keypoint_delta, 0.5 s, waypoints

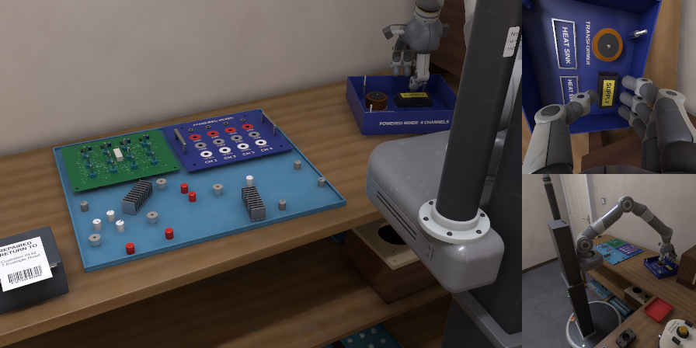R 399 653 1479, -3 98 21, -10 -21 97, 38, tips 0 -32 175, 30 30 178, 0 30 178, -30 30 178. Base. Camera 1549, 0 55 84, 100 0 0

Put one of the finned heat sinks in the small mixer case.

R390472426506501488481503492t500500501i500501500m500501500r500501500
